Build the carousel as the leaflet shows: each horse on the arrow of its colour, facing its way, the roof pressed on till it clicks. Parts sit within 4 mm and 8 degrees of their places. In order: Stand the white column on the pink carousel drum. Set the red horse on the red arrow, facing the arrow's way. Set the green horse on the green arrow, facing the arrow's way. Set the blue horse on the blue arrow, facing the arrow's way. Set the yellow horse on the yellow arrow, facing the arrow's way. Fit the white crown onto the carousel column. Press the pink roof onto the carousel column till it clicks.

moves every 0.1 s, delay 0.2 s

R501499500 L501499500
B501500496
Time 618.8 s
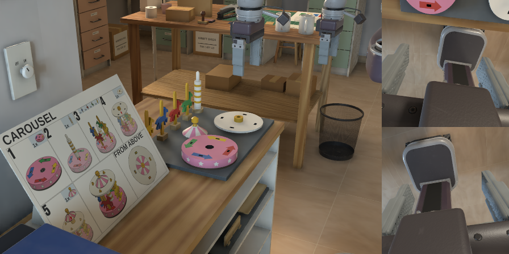C524 R606605620499600500551500586094e624481612 L535593554501600500551499586094e573480534

B503498486
B506496471
B509494457
B511493445
R501500501 B513491436
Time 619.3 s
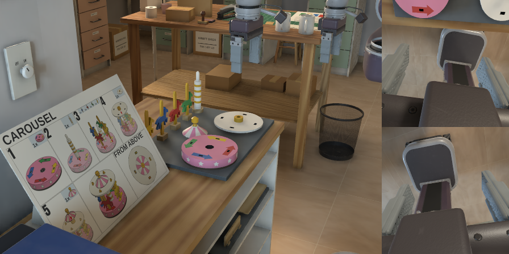C524 R609605623500600500556500583094e626481614 L535593562501600500556499583094e572480539

B514490429
B515490424
B515490425
B515490427
B514491432
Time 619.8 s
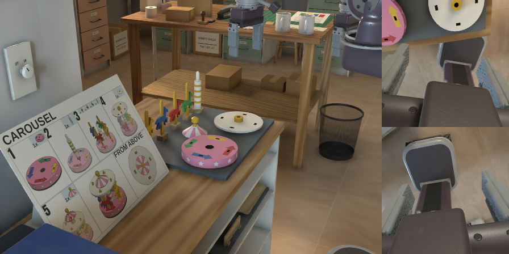C524 R627605640500600500575500566094e640481626 L540593599501600500575500566094e570480566

B512492440
B510493453
B507495465
B504498480
hold
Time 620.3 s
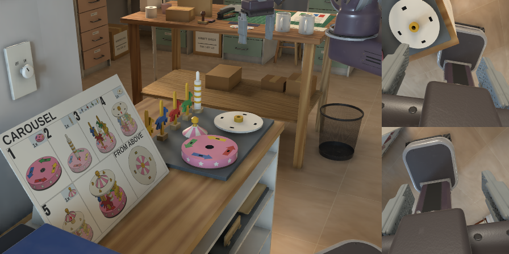C524 R644605651500600500587500550094e656481635 L550593628501600499587500550094e574480592

hold
hold
hold
hold
L488499501500503500500
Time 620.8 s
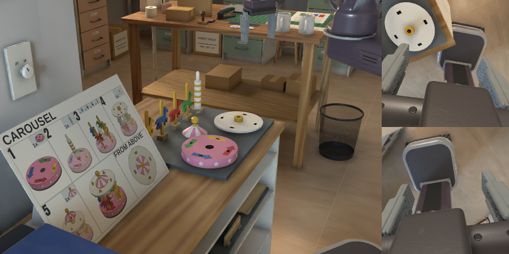C524 R647605651500600500589500547094e659481636 L553593632501600500589499547094e575480596

L473499501500507500500
L457501501500512501500
L446504502500518501460
L440509502500522501460
L438514502500524501465
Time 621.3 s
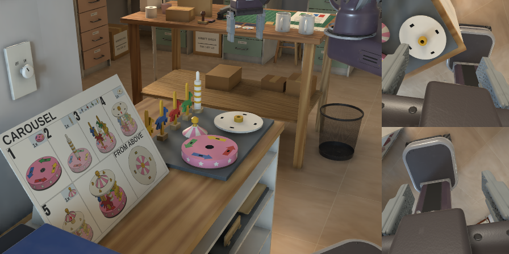C524 R647605652500600500589500547094e659481636 L540593634501600499594499535092e569483596

L441522503500522501500
L446530503501518502500
L459535502501513502500
L471535501501508502500
L485528500
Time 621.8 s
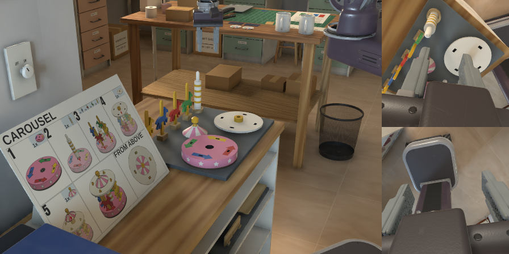C524 R647605652500600500589500546094e659481636 L510605636501600500600499498042e550500600

L495518500
L500508500500501501500
hold
hold
hold
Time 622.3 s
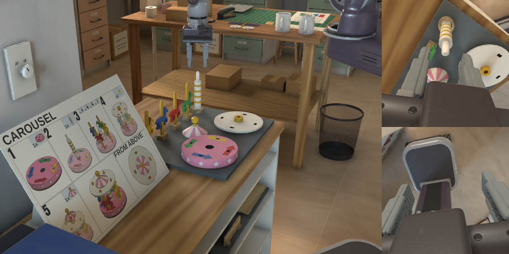C524 R647605652500600500589500547094e659481636 L504616636500600500600500492042e544512602

hold
hold
L502498499
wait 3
L501507499
L501516498
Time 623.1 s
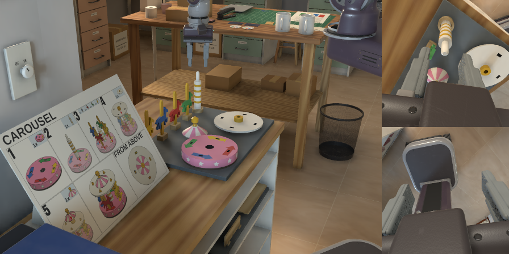C524 R647605652500600500589500547094e659481636 L504616636500600500600500492042e544512602

L501525498
L500529499
L500531500
L501529500
L502522499
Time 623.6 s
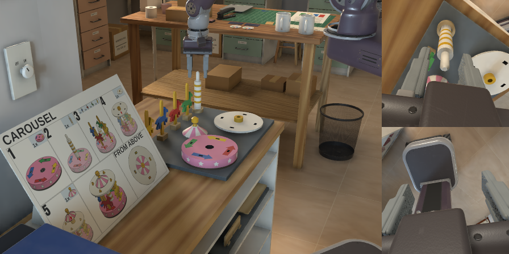C524 R647605652500600500589500547094e659481636 L504627635500600500600500492042e542519603

L501514499501500501500
L501508499
L501503500
L501501500
hold
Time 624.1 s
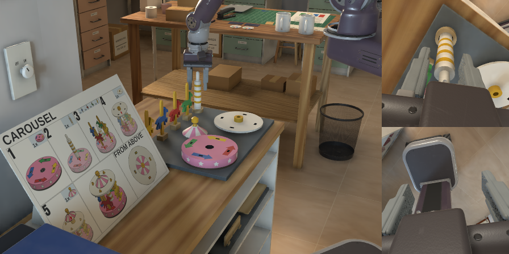C524 R647605652500600500589500547094e659481636 L504637635500600500600500493042e541528604

hold
L501498499500500500460
L501498499500500500460
L501498500500500500467
L501499500
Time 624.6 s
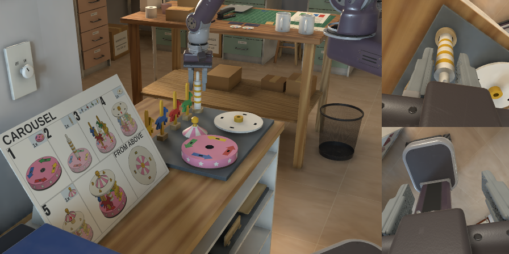C524 R647605652500600500589500547094e659481636 L504637635500600500600500493023e541528605

hold
hold
L501488499
L502477497
L504465489
L509459477
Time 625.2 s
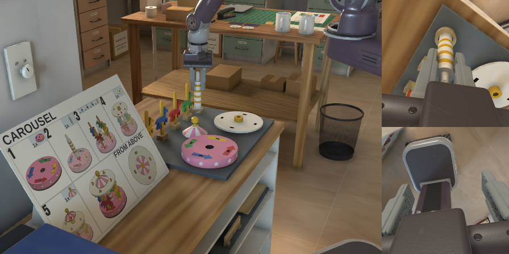C524 R647605652500600500589500547094e659481636 L504636635500600500600500492023e541527604

L514464461
L517474446
L517486438
L517493435
L514498434
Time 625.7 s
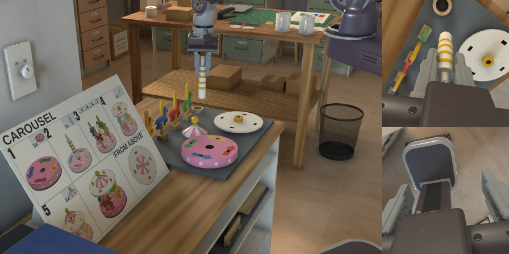C524 R647605652500600500589500547094e659481636 L508619621499600501600501493023e544506595

L510500433
L506500432
L503500432
L499502433
L497506435499500499500
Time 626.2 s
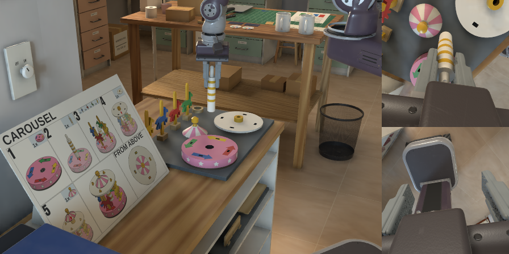C524 R647605652500600500589500546094e659481636 L514618586500600501600500493023e542497575

L495512442
L495516452
L498517469
L500515483
L501508494
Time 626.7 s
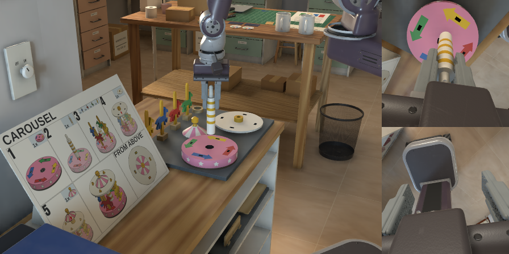C524 R647605651500600500589500546094e659481636 L512622556501600501600499493023e537500555

L501502498
hold
hold
L500502501
L500506502
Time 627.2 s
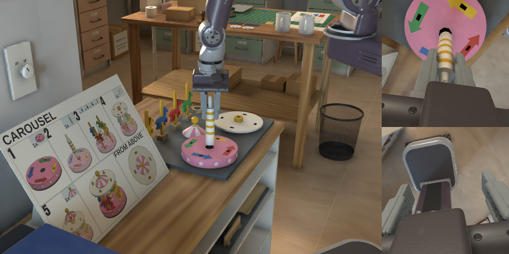C524 R647605652500600500589500547094e659481636 L511626552501600501600499493023e535503552

L501508502
L501508500500500501500
L501509500
L501512500
L501512500
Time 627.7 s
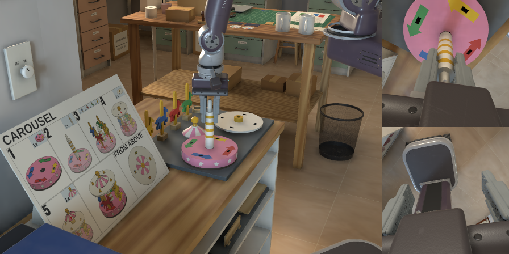C524 R647605652500600500589500547094e659481636 L511630552501600501600500493023e534506553

L501509499
L501504500
L501501500
hold
hold
